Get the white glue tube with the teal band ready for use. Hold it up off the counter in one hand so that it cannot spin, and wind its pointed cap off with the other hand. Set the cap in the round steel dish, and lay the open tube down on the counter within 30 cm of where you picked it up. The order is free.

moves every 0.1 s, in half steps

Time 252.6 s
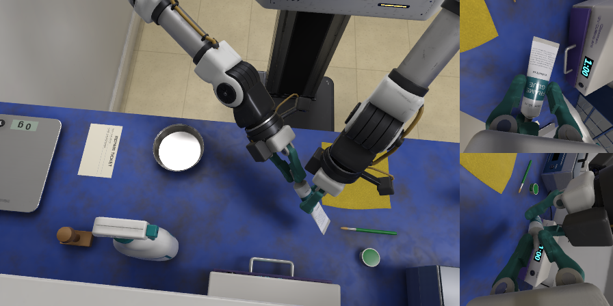C570 R528653294556550434554417483007e451602385 L535660286472590466450457425030e583560351

R501498502433440580500
R501498502433440580500
R501496502433440580500
R501496502433440580500
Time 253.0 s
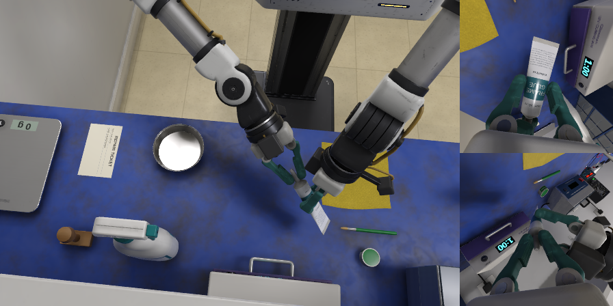C570 R528654295556550434583462541007e453593382 L535660286472590466450457425030e583560351

R503496501433440580500
R503496501432442578500
R503496501432440578500
R501496502433440580500
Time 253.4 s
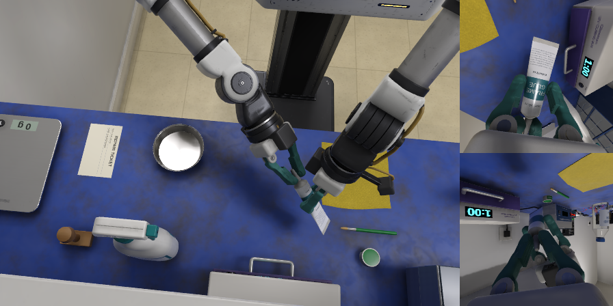C570 R528654294556550434566522572007e454589380 L535660286472590467450457425030e583560351

R501496502433440580500e507486493
R504496502433440580500
R504496502432440578500
R504496502432440578500
